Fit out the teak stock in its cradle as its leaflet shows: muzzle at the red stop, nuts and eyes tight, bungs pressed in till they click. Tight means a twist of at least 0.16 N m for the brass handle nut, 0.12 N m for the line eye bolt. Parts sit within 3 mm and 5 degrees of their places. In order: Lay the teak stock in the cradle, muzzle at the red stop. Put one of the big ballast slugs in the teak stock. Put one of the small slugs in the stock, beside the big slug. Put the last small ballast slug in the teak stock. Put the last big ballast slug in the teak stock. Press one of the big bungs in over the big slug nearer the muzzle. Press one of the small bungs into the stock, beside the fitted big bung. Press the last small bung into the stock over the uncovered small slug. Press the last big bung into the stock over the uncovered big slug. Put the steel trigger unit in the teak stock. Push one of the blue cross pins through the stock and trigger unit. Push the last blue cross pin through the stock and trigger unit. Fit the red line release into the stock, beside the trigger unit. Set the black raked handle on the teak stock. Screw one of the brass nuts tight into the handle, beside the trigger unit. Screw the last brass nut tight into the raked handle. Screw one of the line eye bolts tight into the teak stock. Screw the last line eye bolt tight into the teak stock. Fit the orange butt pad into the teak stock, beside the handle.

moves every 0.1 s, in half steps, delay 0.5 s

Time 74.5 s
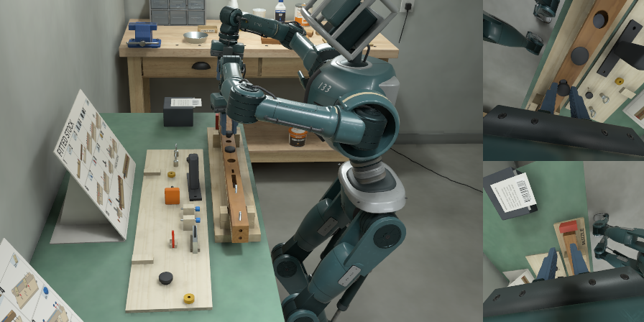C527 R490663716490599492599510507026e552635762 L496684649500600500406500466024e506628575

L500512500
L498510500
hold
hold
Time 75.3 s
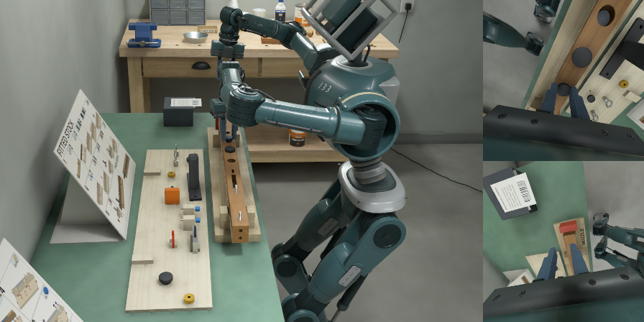C527 R490663716490599492599510507026e552635762 L496688649501600500406501466024e506630575

L498518500
L498518500
L498516500
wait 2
L498510500
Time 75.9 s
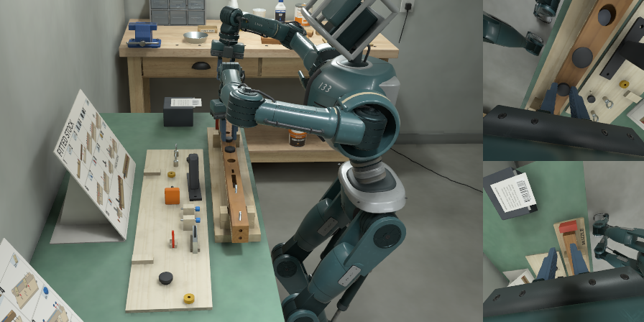C527 R490663716490599492599510507026e552635762 L496690649501600500406501466024e506631575

L498504500
L498500500
L498496500
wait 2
L498496500500500500500
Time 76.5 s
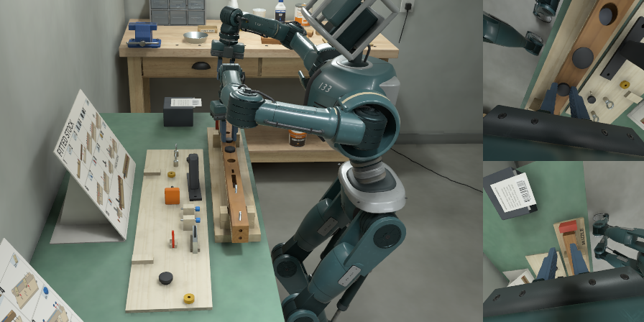C527 R490663716490599492599510507026e552635762 L496690649501600500406501466024e506631575

hold
hold
L500496500500500500515
L500496500500500500511
hold
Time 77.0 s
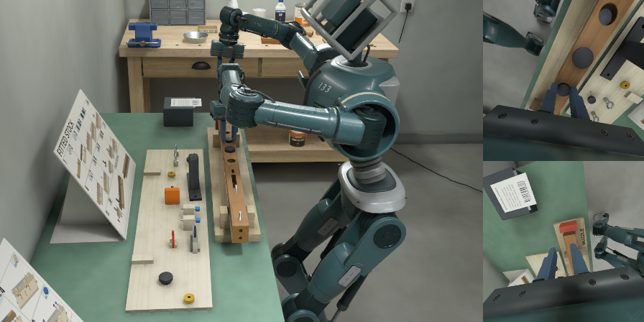C527 R490663716490599492599510507026e552635762 L496690649501600500406501466024e506631575

hold
hold
hold
R494512481500490498518 L500492500
R485528461502480498500 L500480498
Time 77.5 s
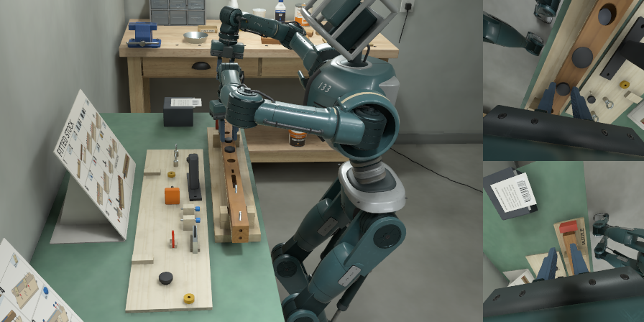C527 R490663716490599492599510507026e552635762 L496689649502600500406502466035e506631575

R477542442502472498500 L502470480
R472550429502466498500 L503466458502500502500
R468554421504462498500 L505462436
R468554421504460498500e431488462 L507462418504500502500
R468554421502462498500 L508466408
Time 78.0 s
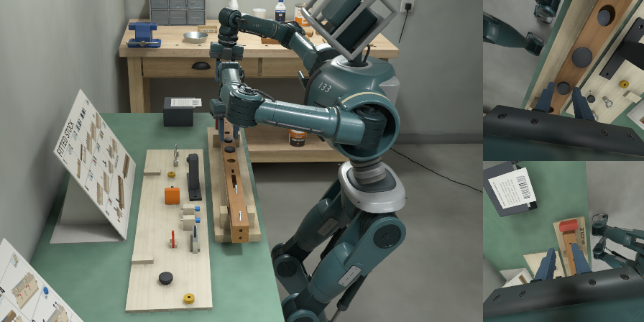C527 R488666712492599492598509515040e548634761 L496687649502600500406502466035e506630574

R468554421502462498500 L508468406504500500500
R468556423504462498500 L508470406504500502500e536488403
R468554423504462500500 L510470404504500502500e544490405
R468554423504462500500 L510472404e547498412
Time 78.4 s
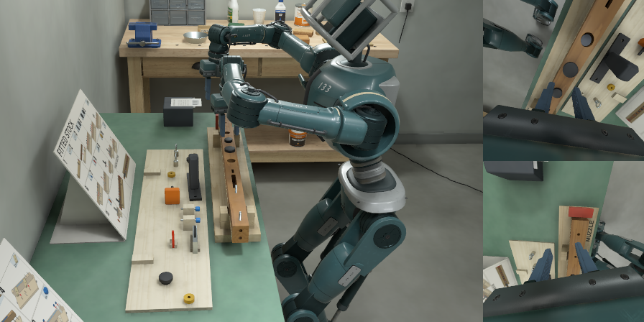C527 R482677696496600493591507542044e534632754 L497679636500600502406500466035e508626560

R468554423504462500500 L508474406502500500500e553504414
R468554423504462500500 L506476406504500502500e561506415
R470552425504462500500 L508476404504500502500
R475544438504468502500 L508478404504500502500
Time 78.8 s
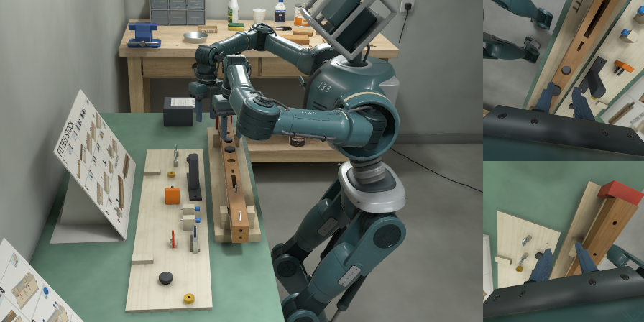C527 R474689679499600496575504566044e518632742 L499672615498600506406500466035e516624539

R480532454502478502500 L508480408
R488516477 L508488424502500500500
R496504496500496500500 L504494446502500500500
L502498472
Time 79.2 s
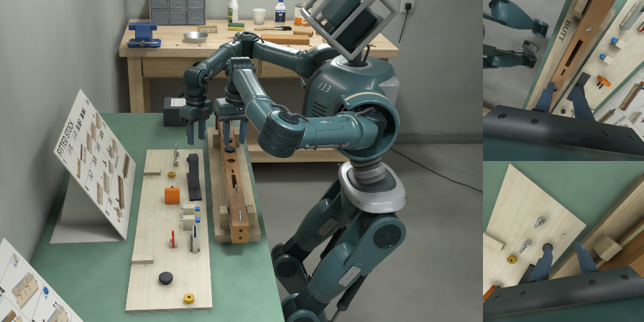C527 R468700664501600499555501583044e508635730 L500667597496600508406499466035e525624525

hold
R500500500
hold
hold
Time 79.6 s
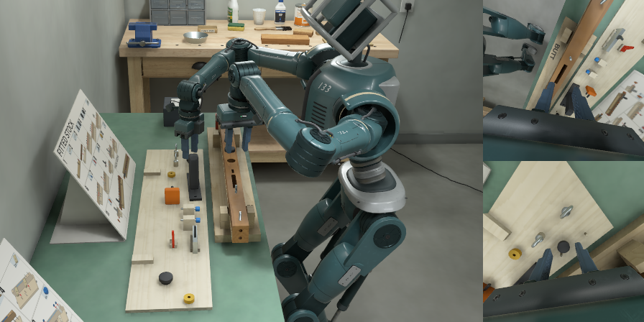C527 R465706656500600500543500590044e502639719 L502664578495599511406499466035e542628509

R500508500
R500518498
R500522498
R500518500
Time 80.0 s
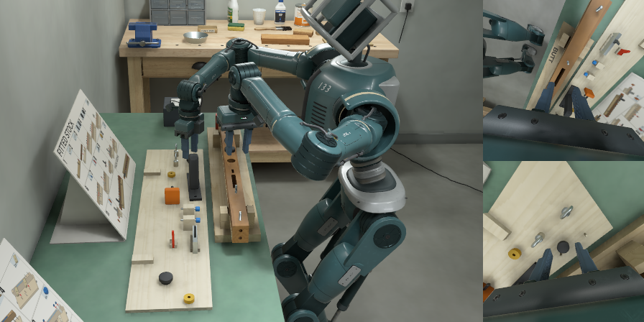C527 R465706656500600500543500590044e502639719 L502664576495599511406499466035e543629509

R500510500
hold
hold
R500500500500500500460
R500500502500500500460
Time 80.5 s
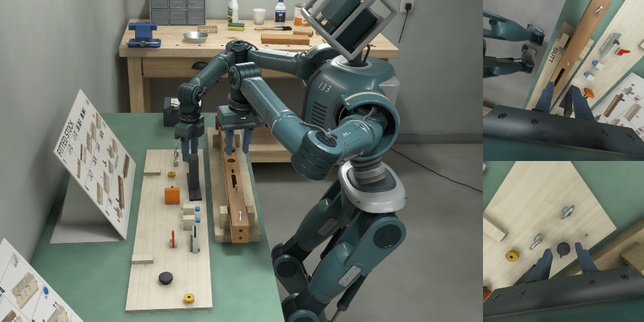C527 R465709656500600500543500590044e502641719 L502664576495599511406499466035e543629509

R500500502500500500460
hold
hold
hold
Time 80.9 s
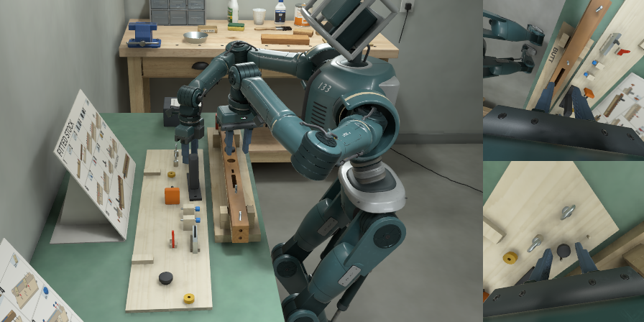C527 R465710656500600500543500590044e502641719 L502664577495599511406499466035e543629509

hold
hold
R500486500
R502470500500502500500
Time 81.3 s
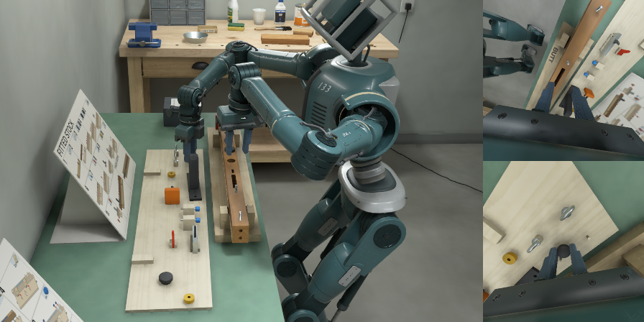C527 R465710656500600500543500590024e502641719 L502664577495599511406499466035e543629509

R512454503500514500500
R525444508500526500500
R541438515500540500500
R553440518500552500500e523462536
R556446521500558498500
R558450521500560498500
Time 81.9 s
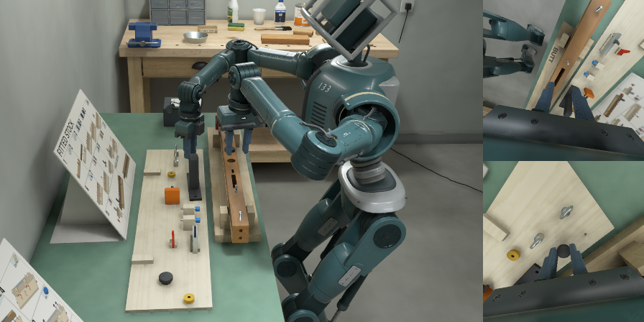C527 R466704656500600500547500588024e503638720 L502664577495599511406499466035e543629509

R558456521500558498500
R558462521500558498500
R555472519500556500500
R551482518500552500500
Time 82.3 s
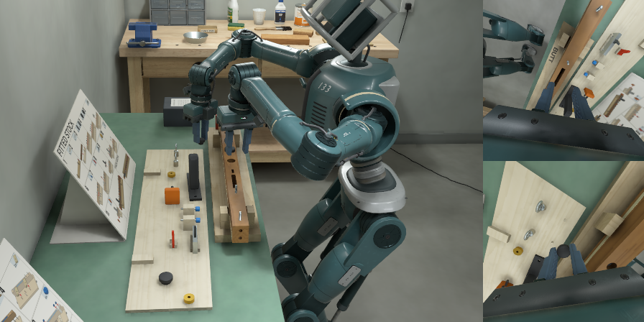C527 R476691660500600500575500566024e507631728 L502664577495599511406499466035e543629509

R537496513500538498500
R521508508500522498500
R510510503500510498500
hold
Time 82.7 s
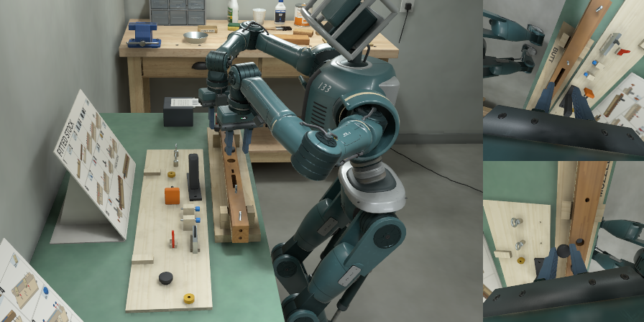C527 R489683664499600500596501528024e513627735 L502664577495599511406499466035e543629509

hold
hold
hold
hold
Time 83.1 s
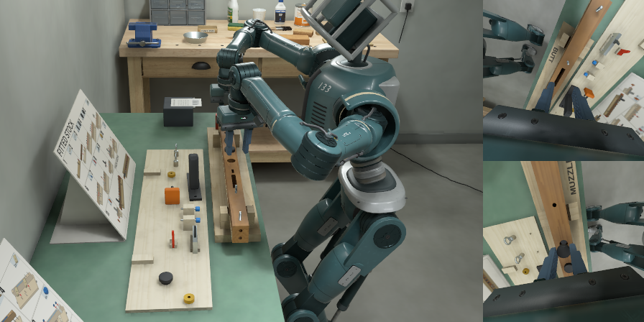C527 R495683666500600500600500508024e515627738 L502664577495599511406499466035e543629509

hold
R498510500
R498520502e500502500
R498518502
R500510500
R500510500
R500512500
hold
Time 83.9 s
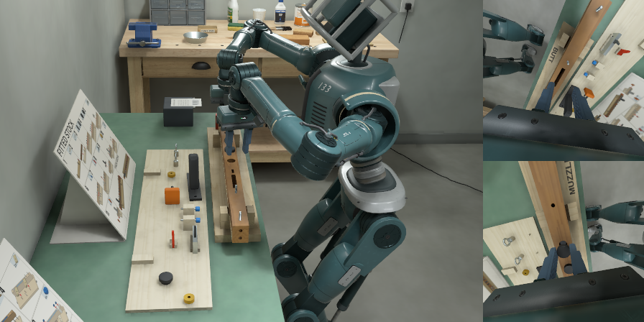C527 R494685666500600500600500508024e515627738 L502664577495599511406499466035e543629509

hold
hold
R500508500
R500512500
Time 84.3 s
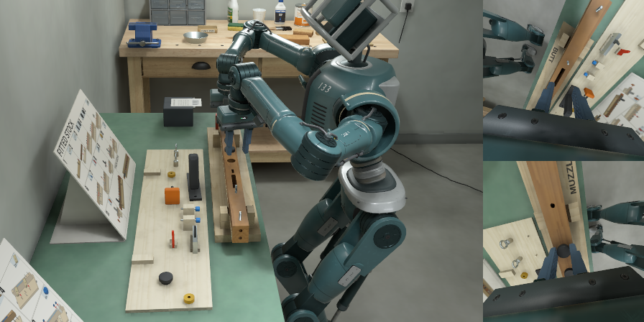C527 R494687666500600500600500508024e515628738 L502663577495599511406499466035e543629509

R500516500
R500518500
R500518500
R500516500
hold
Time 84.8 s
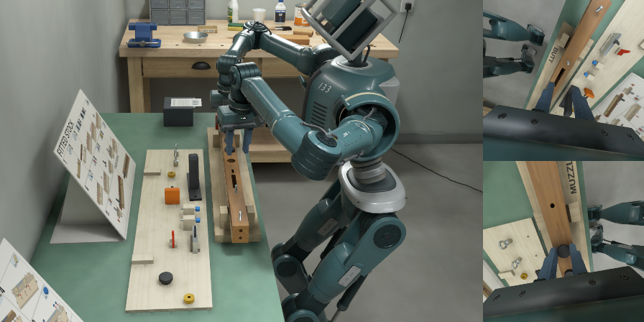C527 R494688666500600500600500508024e515628738 L502664577495599511406499466035e543629509

hold
R500510500
R500504500
R500500500 L498500500
R500498500
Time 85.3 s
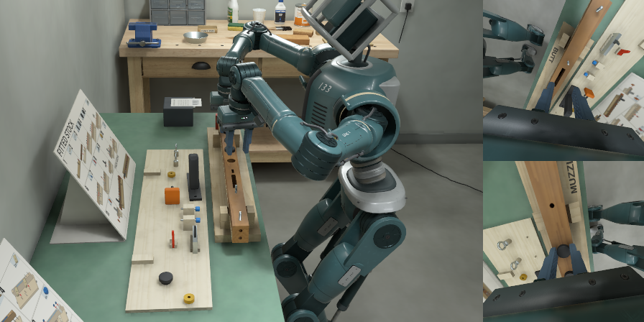C527 R494689666500600500600500508024e515629738 L503664577495599511406499466035e543629509

hold
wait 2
R500498500500500500514
R500498500500500500511
hold
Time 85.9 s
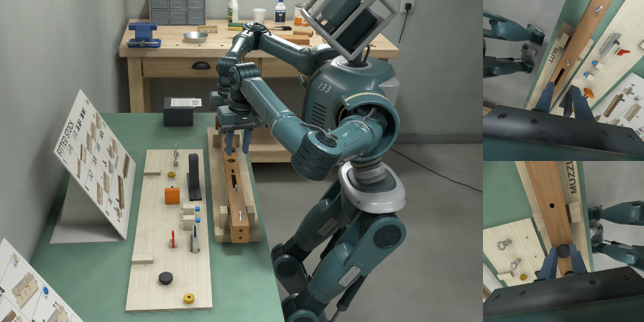C527 R494689666500600500600500508024e515629738 L502664576495599511406499466035e543629509

hold
hold
hold
R500490500 L490512481500492500517
R500478502 L477524460498484500500
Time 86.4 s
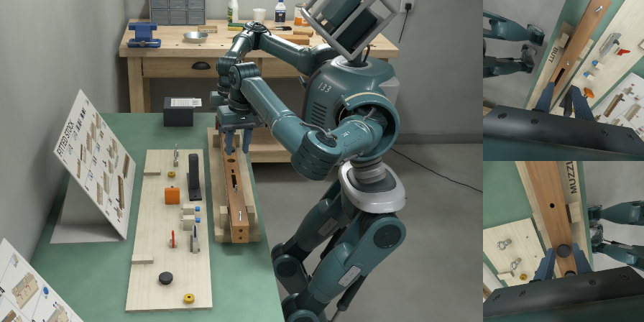C527 R494689666500600500600500508035e515629738 L502664576495599511406499466035e543629509

R499464514498500502500 L467536441498476500500
R495452534 L460544428498470498500e528518482
R494446554496500504500 L456548422496466498500e527512484
R492444570496500506500 L456548422496466498500e521514488
R493448580496500506500 L456548422496466498500
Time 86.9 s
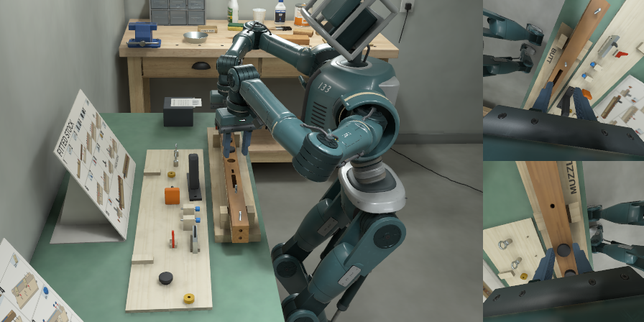C527 R494686666500600500600500508035e516628738 L500666572495599510408499460049e545630507

R493450582494500503500 L456548422498466498500
R491454584494500503500 L456548422498466498500
R491458582494500505500 L454548422496466498500
R492472568 L454548422496466498500
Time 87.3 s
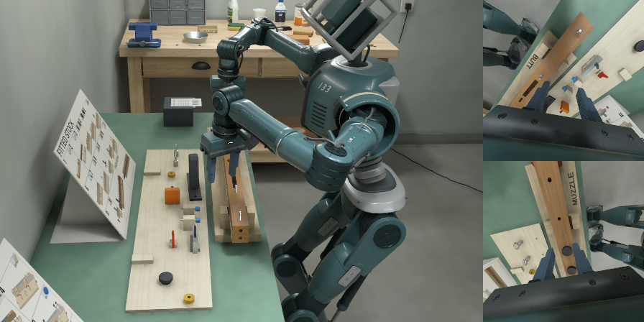C527 R493677675498600497600502508035e522626744 L492675558494600507419499442052e549633505

R494486548498502502500 L456548422498466498500
R496494524 L456548422498466498500
L456548422498466498500
L454548422498466498500
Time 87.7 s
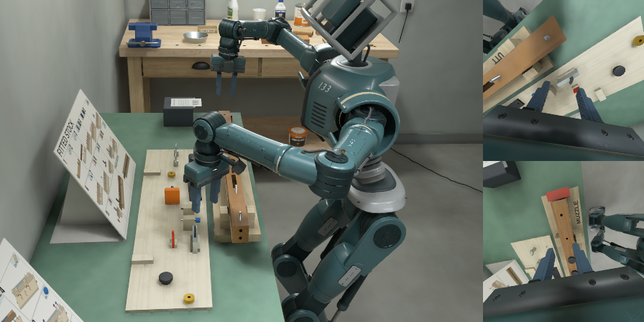C527 R492665696493599491599507508035e540630757 L481687539496600503439500421052e551638503

L456546426498468498500
L465538441498472498500
L473526458498480500500
L484512477500490500500
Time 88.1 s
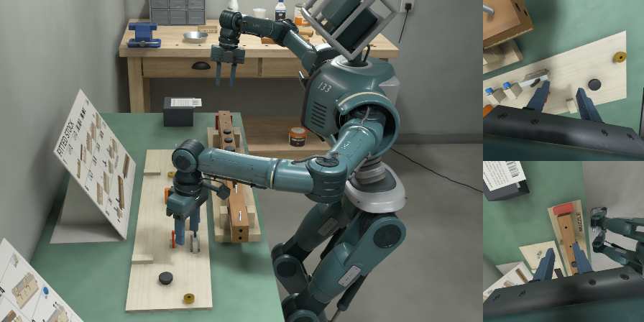C527 R491663702492599490599508507035e544631759 L472698521498600501461500408052e547641505

L495504494
hold
hold
hold
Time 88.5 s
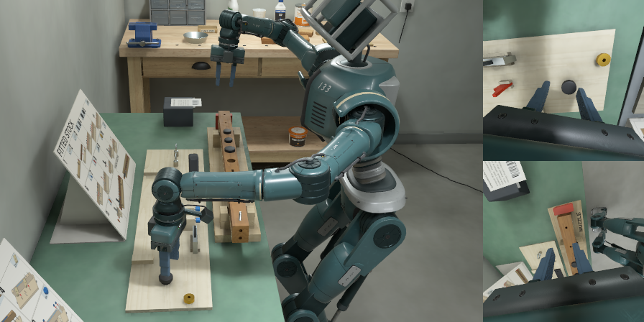C527 R491663702492599490599508507035e544631759 L464706508500600500481500402052e539644510

L498510500
L498520500
L498522500
L498518500
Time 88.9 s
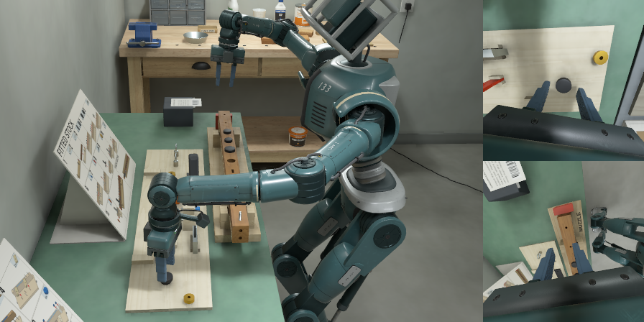C527 R491663702492599490599508507035e544631759 L464707507500600500482500402052e538645510

hold
L502504500
L502500500500500500460
L500500500500500500460
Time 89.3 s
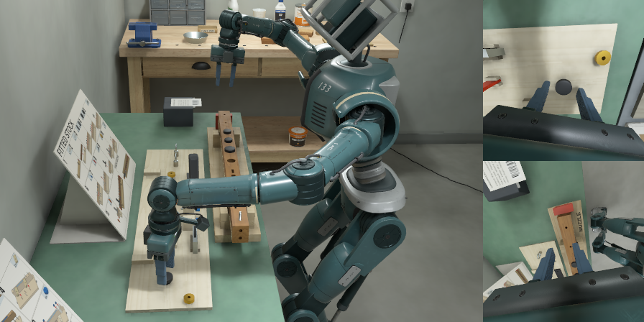C527 R491663702492599490599508507035e544631759 L463710507500600500482500402052e538646511

L500500500500500500460
L500500500500500500460
L500500500500500500467
hold
